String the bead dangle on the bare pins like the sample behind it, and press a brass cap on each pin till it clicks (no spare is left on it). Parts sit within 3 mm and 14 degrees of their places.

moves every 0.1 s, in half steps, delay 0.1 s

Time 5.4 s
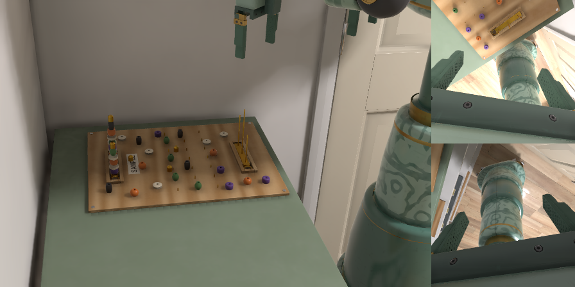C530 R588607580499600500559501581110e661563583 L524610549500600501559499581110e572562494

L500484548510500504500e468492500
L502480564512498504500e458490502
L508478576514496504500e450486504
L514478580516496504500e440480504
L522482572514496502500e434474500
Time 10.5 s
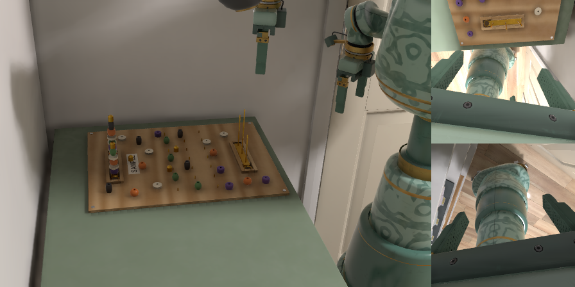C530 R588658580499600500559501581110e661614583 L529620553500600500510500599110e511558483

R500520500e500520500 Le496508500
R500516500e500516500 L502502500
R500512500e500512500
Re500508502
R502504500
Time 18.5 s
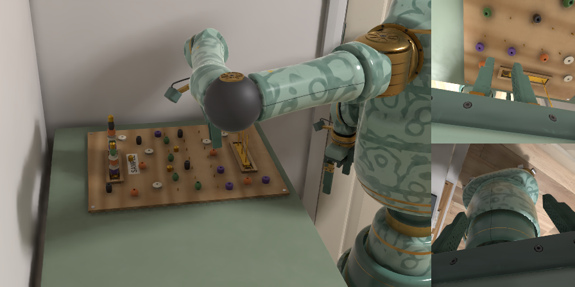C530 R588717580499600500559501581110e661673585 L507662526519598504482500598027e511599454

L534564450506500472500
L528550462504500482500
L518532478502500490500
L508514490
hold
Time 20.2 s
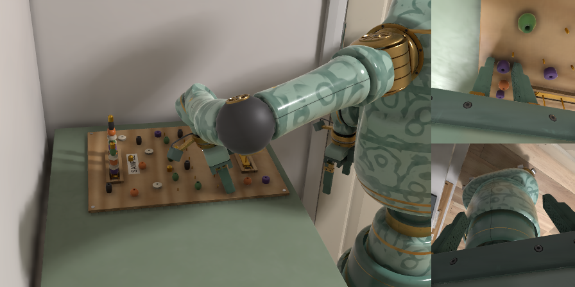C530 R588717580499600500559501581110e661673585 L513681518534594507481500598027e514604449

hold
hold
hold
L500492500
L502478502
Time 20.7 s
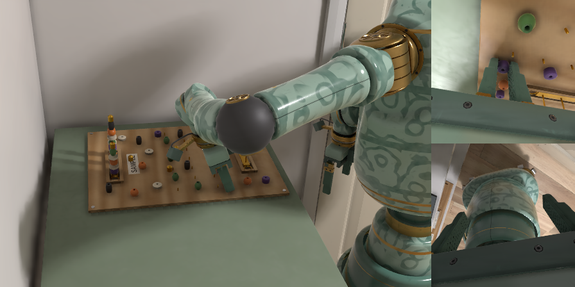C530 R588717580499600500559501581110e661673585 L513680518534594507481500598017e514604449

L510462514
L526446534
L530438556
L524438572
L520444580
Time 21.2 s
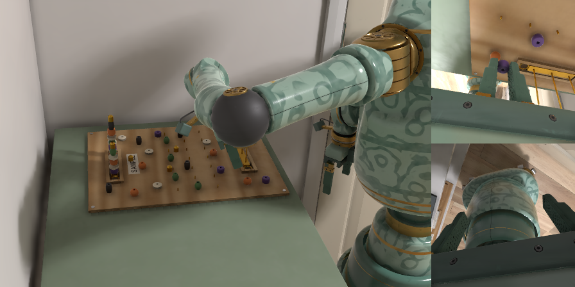C530 R588717580499600500559500581110e661673585 L518666529533594506482500598017e510602455

L518450582
L520464568
L522484544
L518496522
L510500508
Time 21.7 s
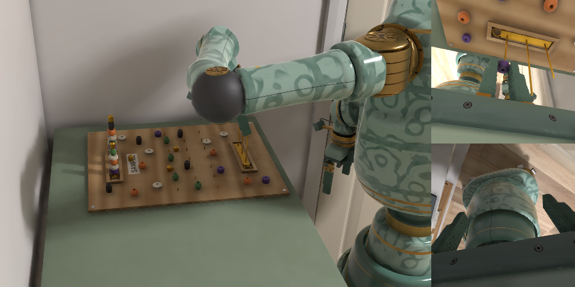C530 R588717580499600500559501581110e661673585 L523659544534594506482500598017e504601468

hold
hold
hold
L500504498
L498510498
L498514500
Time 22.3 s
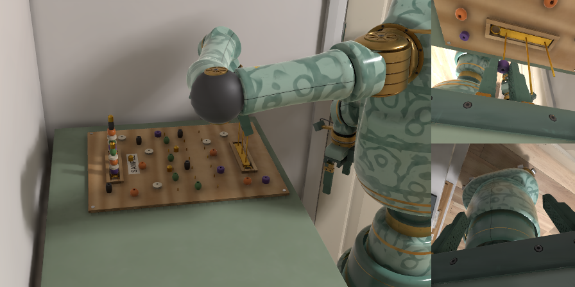C530 R588717580499600500559501581110e661673585 L523660544534594506482500598017e504601468

L500518500
L502530500
L502546498
L500560500
L500568500
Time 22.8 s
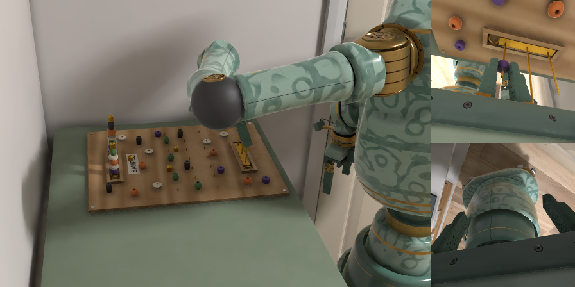C530 R588717580499600500559501581110e661673585 L523670544534594506482500598017e504606469

L500554500
L502534498
L500516498
hold
hold
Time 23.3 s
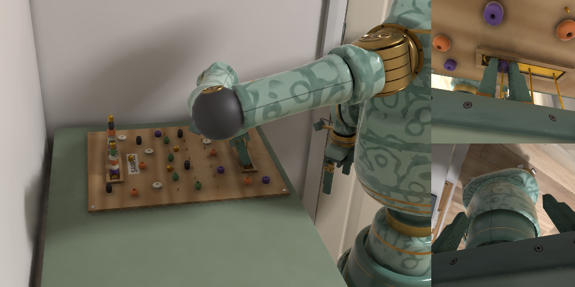C530 R588717580499600500559501581110e661673585 L523679544534594506482500598017e504610470

hold
hold
hold
L502498502
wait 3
L500498500500500500510
L500498500500500500508
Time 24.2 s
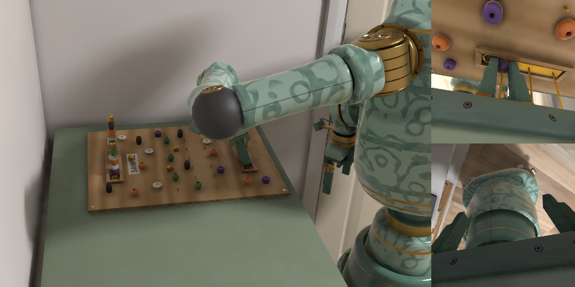C530 R588717580499600500559501581110e661673585 L523679544534594506482500598017e504610470

hold
hold
L494498498
L484492496
L462486492
L438482486
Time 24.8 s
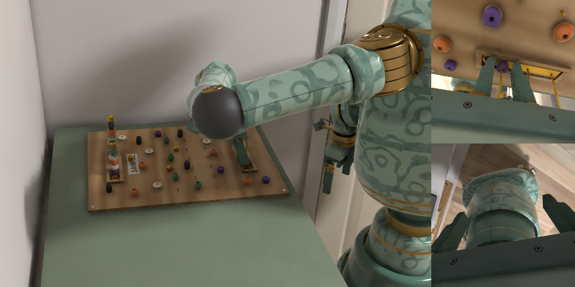C530 R588717580499600500559501581110e661673585 L521678544534594506482500598025e504609469

L420482482
L410482482
L410486482
L414490484
L428494486
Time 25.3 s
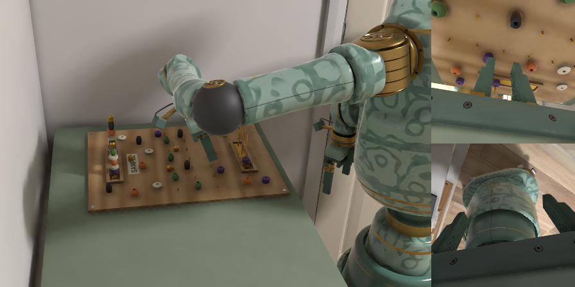C530 R588717580499600500559501581110e661673585 L499673539534594507481500598025e504607469

L450500490
L472502494
hold
hold
L502500500
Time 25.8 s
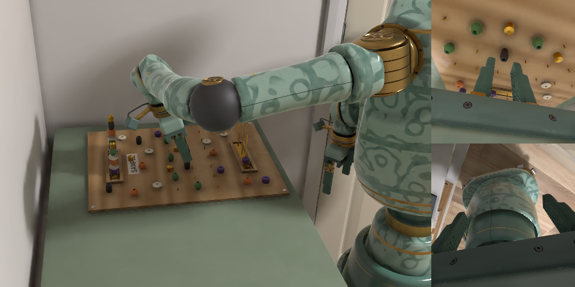C530 R588717580499600500559501581110e661673585 L489673537534594507482500598025e503607471

hold
hold
L500516500
L500530500
L502530500
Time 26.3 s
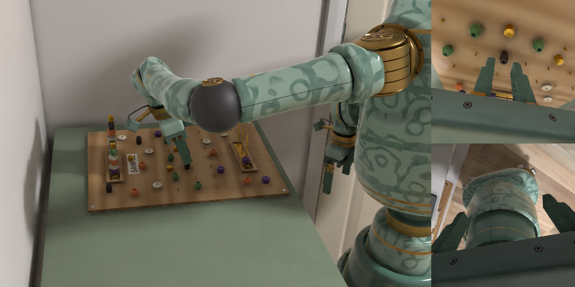C530 R588717580499600500559501581110e661673585 L489677537534594507482500598025e503608472

L500524500
L500512500
hold
hold
L502500500500500500475
hold
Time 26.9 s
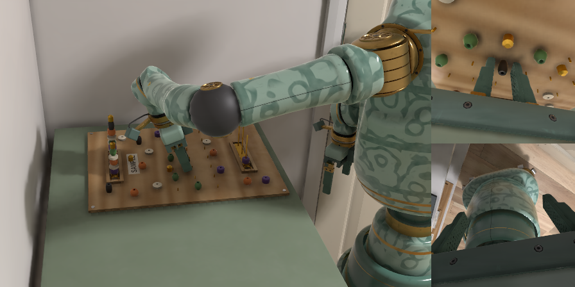C530 R588717580499600500559501581110e661673585 L489680537534594507482500598025e503610472

hold
hold
L502492500
L502476500
L516458506
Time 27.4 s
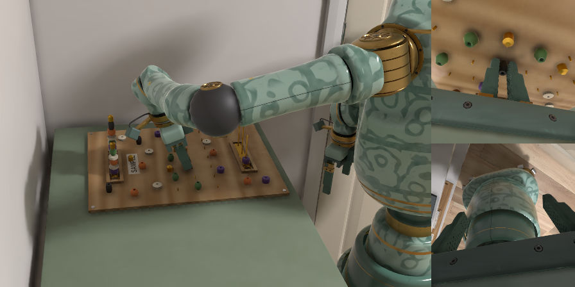C530 R588717580499600500559501581110e661673585 L489678537534594507482500598013e503609472

L542442518
L560432528e498466494
L564426534
L566426536
L568428538
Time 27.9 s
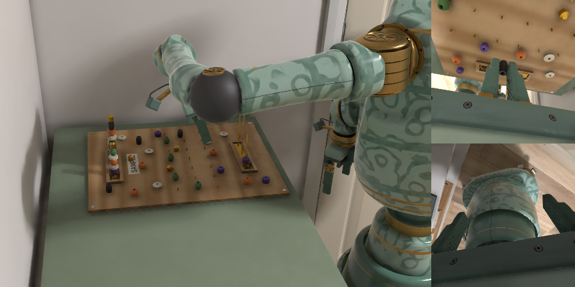C530 R588717580499600500559501581110e661673585 L503660544533594506481500598013e503601471

L568430540
L570436540
L562452532
L548474522
L530492512
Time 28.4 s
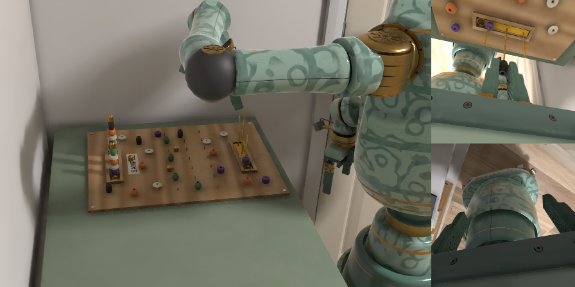C530 R588717580499600500559501581110e661673585 L520646553534594506482500598013e501594477

L512498504
hold
hold
hold
L502504500
L502510502
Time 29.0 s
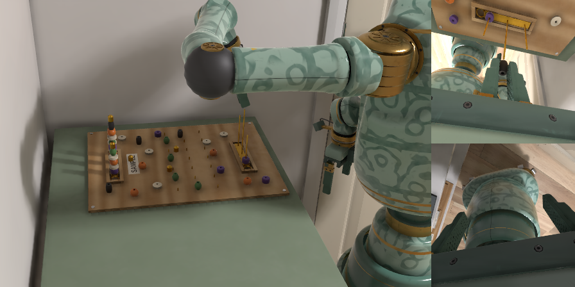C530 R588717580499600500559501581110e661673585 L521647554534594506482500598013e501594478

L500514502
L500516500
L502528498
L502542498
L500556500
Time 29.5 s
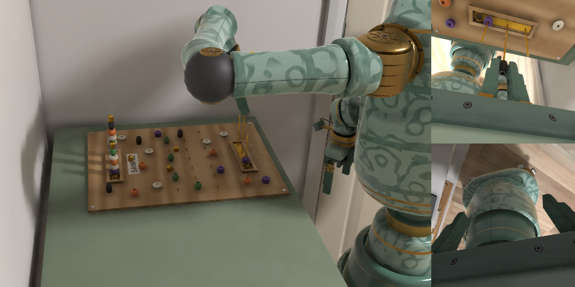C530 R588717580499600500559501581110e661673585 L521654554534594506482500598013e501598478

L500566500
L500570500
L500568500
L500564500
L502558500
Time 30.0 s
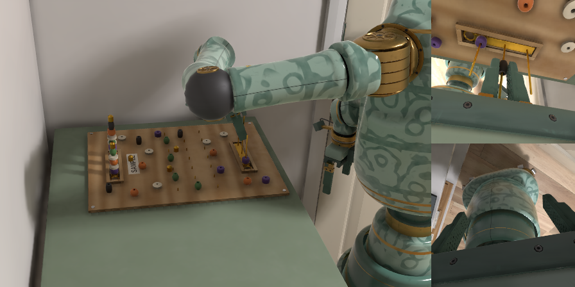C530 R588717580499600500559501581110e661673585 L521672554534594506482500598013e501607479

L500540500
L500522500
L500508500
hold
hold
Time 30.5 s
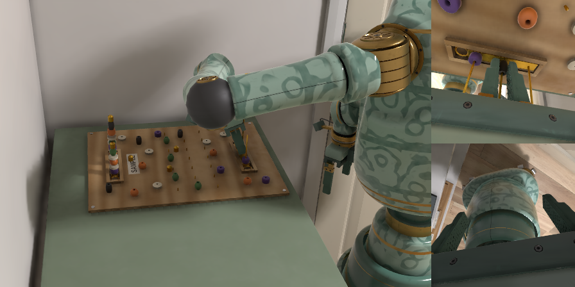C530 R588717580499600500559501581110e661673585 L521678554534594506482500598013e501610480

L502500498500500500512
hold
hold
L500498500
L492496500
L480492496
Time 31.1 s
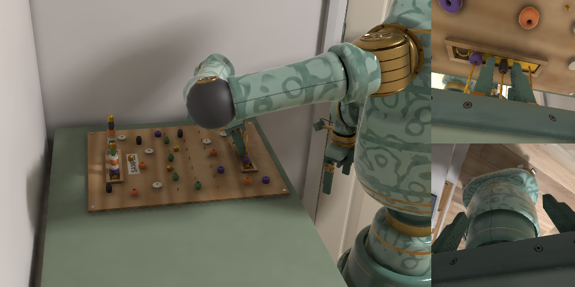C530 R588717580499600500559501581110e661673585 L521678554534594506482500598025e501610480

L458486502
L434478514
L416478526
L410482532
L406484536
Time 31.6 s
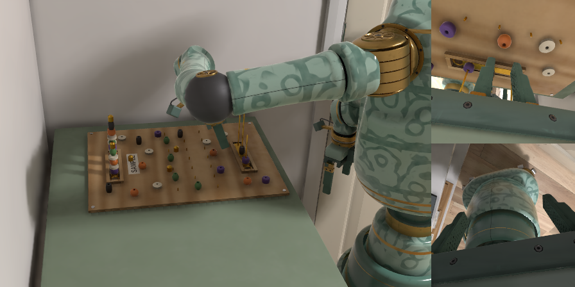C530 R588717580499600500559501581110e661673585 L505674557534594506482500598025e500608486

L406488534
L406494530
L406500526
L420504518
L446508506
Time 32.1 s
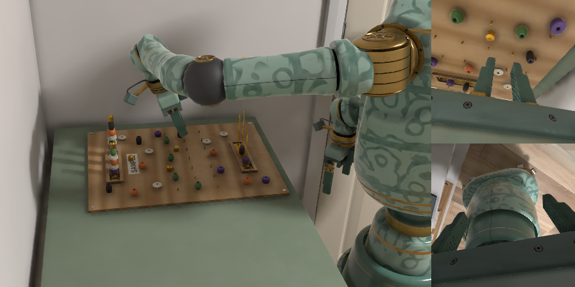C530 R588717580499600500559500581110e661673585 L480672566535593507482500598025e500608503

L470508500
hold
L498502500
hold
hold
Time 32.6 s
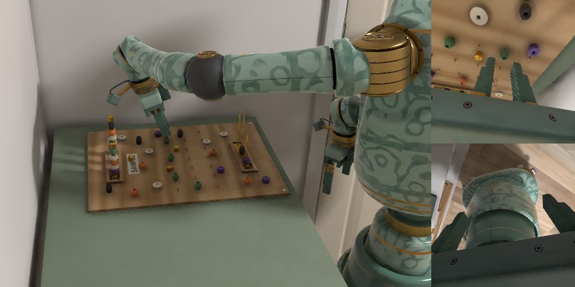C530 R588717580499600500559501581110e661673585 L474673566534594507482500598025e500609507

L500516500
L498532498
L500534500
L500524500
L500512500
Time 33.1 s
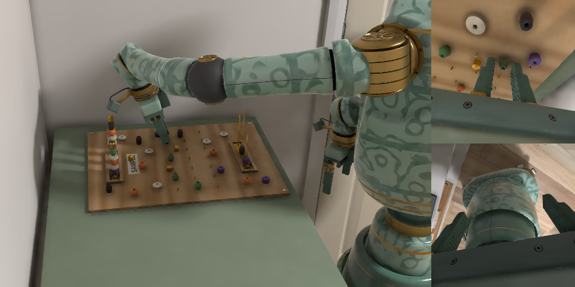C530 R588717580499600500559501581110e661673585 L474679566534594507482500598025e501612508

L500504500
hold
hold
L502498500500500500475
hold
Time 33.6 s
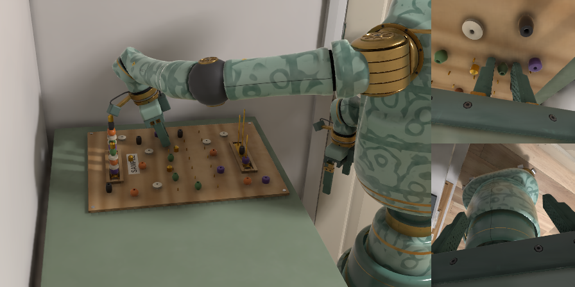C530 R588717580499600500559501581110e661673585 L474680566534594507482500598017e501613508

hold
hold
L500496498
L502484500
L510468500
L540454500
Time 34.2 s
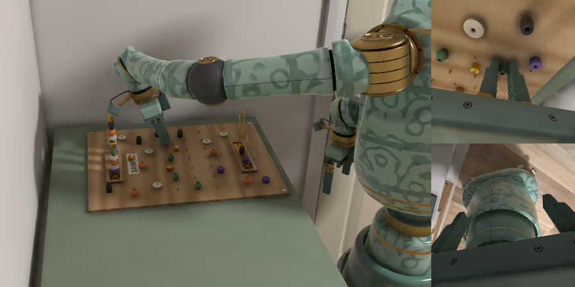C530 R588717580499600500559501581110e661673585 L475678566534594507482500598015e501611507

L570446500
L588442496
L596446494
L598450492500500498500
L598452492
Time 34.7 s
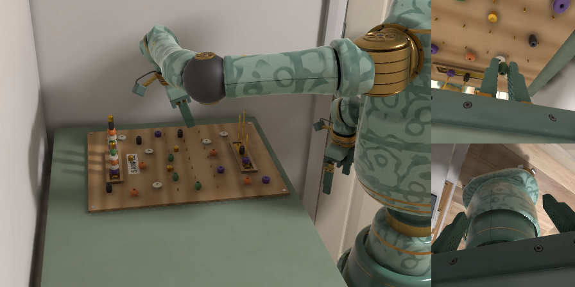C530 R588717580499600500559501581110e661673585 L495664565533594507482499598015e499603492

L598456494
L596464494
L574480496
L550494500
L526500502
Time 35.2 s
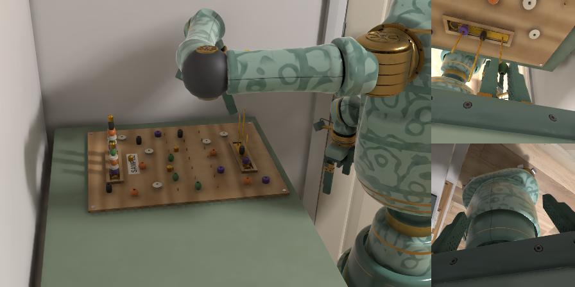C530 R588717580499600500559501581110e661673585 L517656563533594507481500598015e499599488

hold
hold
hold
L500504500
L500508500
L500512500
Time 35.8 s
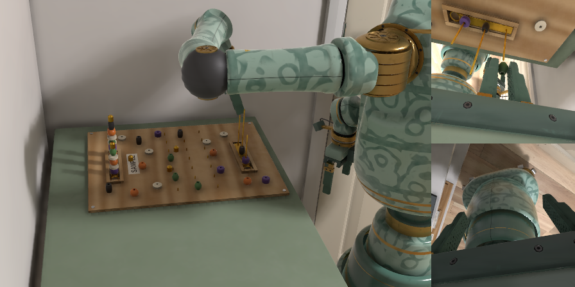C530 R588717580499600500559501581110e661673585 L519656564534594506482500598015e499600488

L500516500
L500526500
L502538500
L500550500
L500560500
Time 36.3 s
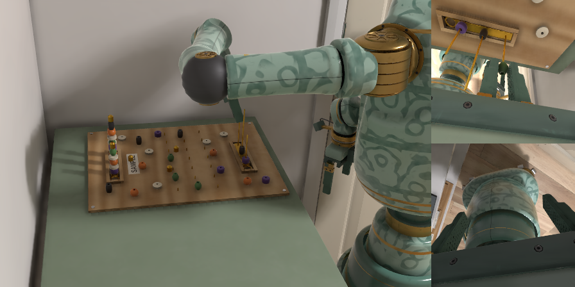C530 R588717580499600500559501581110e661673585 L519664564534594506482500598015e499604489

L502562498
L502554498
L500538500
L500524500
L500510500
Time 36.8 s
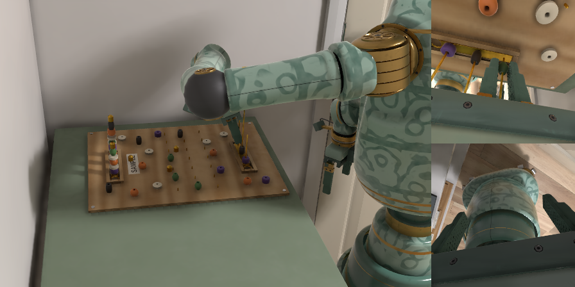C530 R588717580499600500559501581110e661673585 L519678564534594507482500598015e500611489

hold
hold
L502500500500500500515
hold
hold
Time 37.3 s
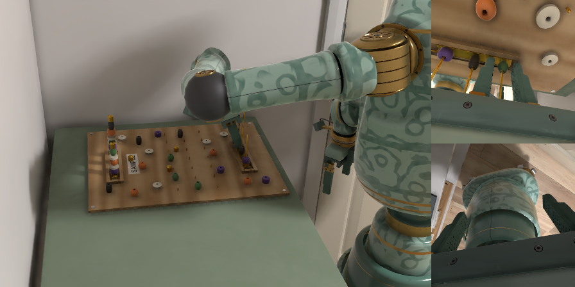C530 R588717580499600500559501581110e661673585 L519679564534594507482500598030e500611489

hold
L492496498
L476490494
L458484474
L444480446
L434480426
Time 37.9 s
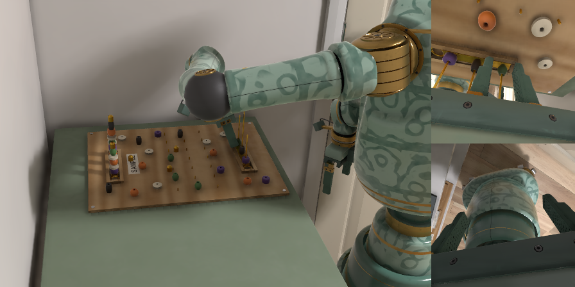C530 R588717580499600500559501581110e661673585 L513676560534594507482500598030e500609484

L432484416
L432486414
L432488414
L432490416
L430494414
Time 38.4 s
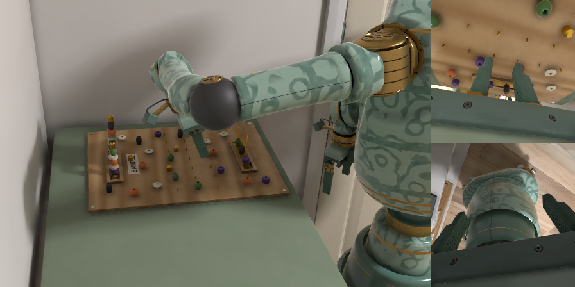C530 R588717580499600500559501581110e661673585 L494672538534594507481499598030e504605468

L428498418
L426502424
L436506440
L452508462
L470508482
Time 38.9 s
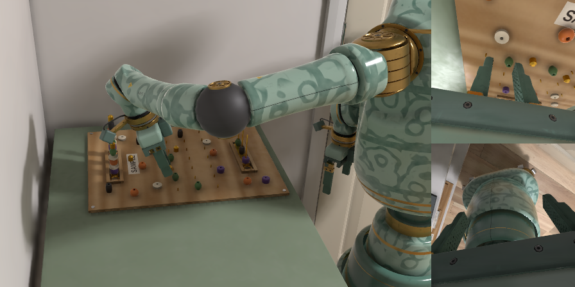C530 R588717580499600500559501581110e661673585 L476673519534594507481499598030e506605464

L488504494
L498500500
hold
hold
L500516500
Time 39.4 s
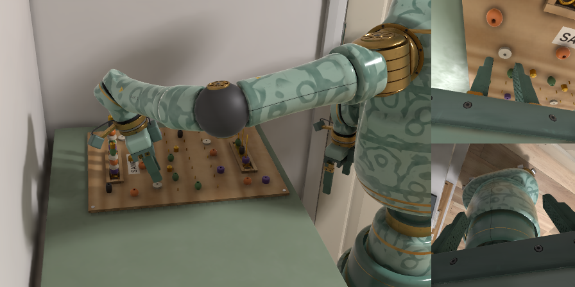C530 R588717580499600500559501581110e661673585 L473673517534594507482499598030e506606465

L500532500
L502532500
L502524502
L500514500
L500504500
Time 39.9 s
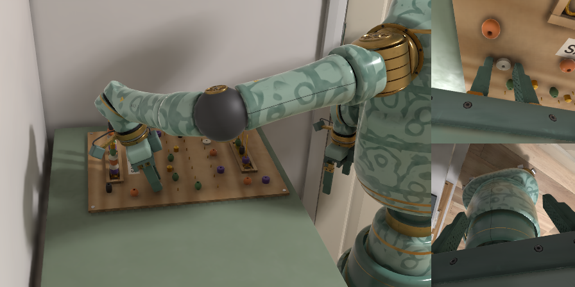C530 R588717580499600500559501581110e661673585 L473680517534594507482500598030e505609466

hold
hold
L502498500500498500470
hold
L500500500
hold
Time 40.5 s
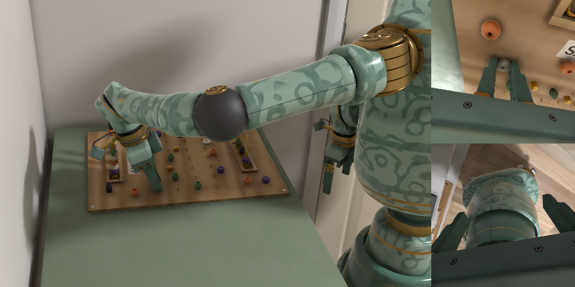C530 R588717580499600500559501581110e661673585 L473680517534594507481499598019e505608466

L500498500
L504484500
L510468504
L538458516
L566456530
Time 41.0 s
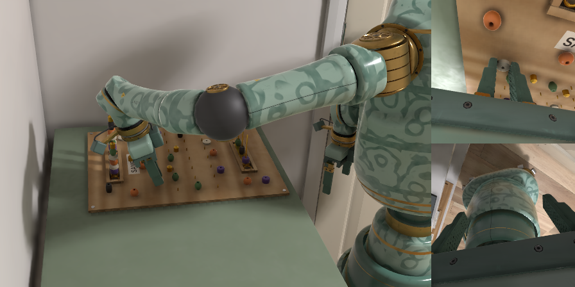C530 R588717580499600500559501581110e661673585 L476675519533594507481499598019e506606463

L582456542
L586458548
L588462550e500478496
L588464552e496482506
L590466552
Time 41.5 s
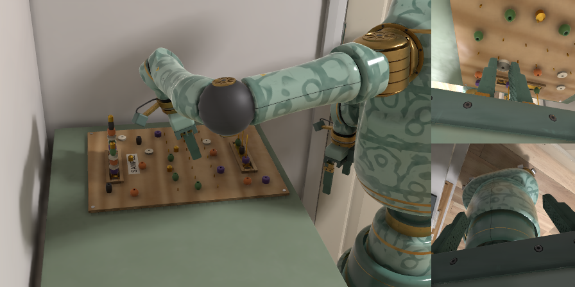C530 R588717580499600500559501581110e661673586 L499664531533594507481500598018e507601461

L590470552
L588474552
L584480548
L566490534
L544498520
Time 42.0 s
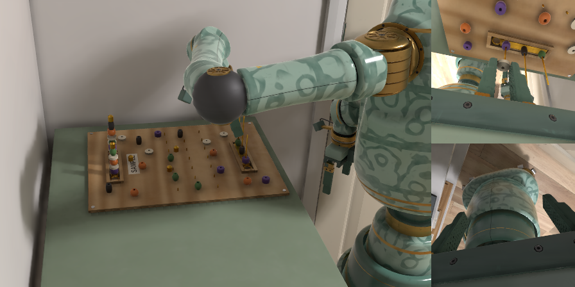C530 R588717580499600500559501581110e661672586 L521658543533594507481500598018e504600467

L522500508
L508500502
hold
hold
L500504500
L500510502
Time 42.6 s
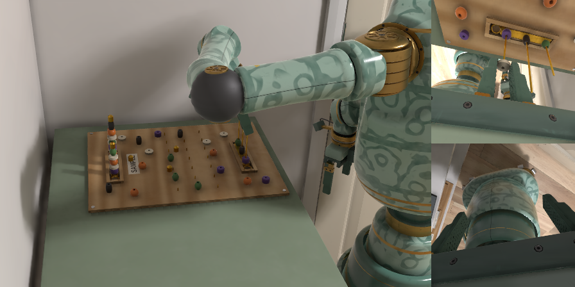C530 R588717580499600500559501581110e661672586 L523659544534594507481500598018e504601468

L500512502
L500516500
L500526498
L500538500
L500550500
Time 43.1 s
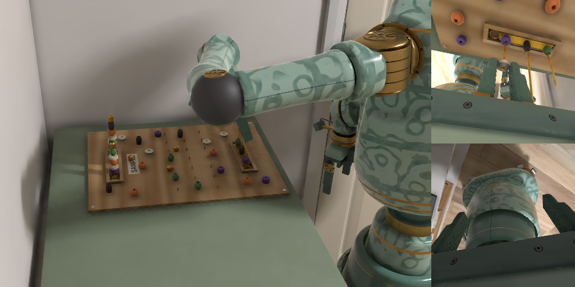C530 R588717580499600500559501581110e661672586 L523665544534594507481500598018e504604469

L500556500
L500546500
L502528500
L502512500
hold
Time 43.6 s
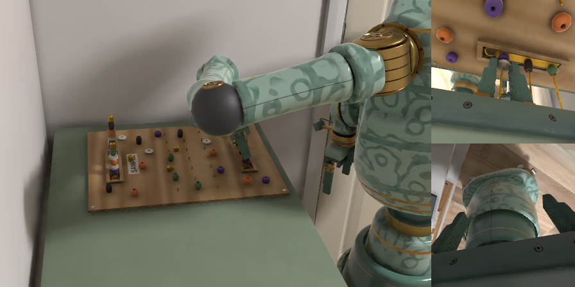C530 R588717580499600500559501581110e661672586 L523675544534594507481500598018e504608470

hold
L500498498500502500510
hold
L500500500
hold
L498498500
L486492496
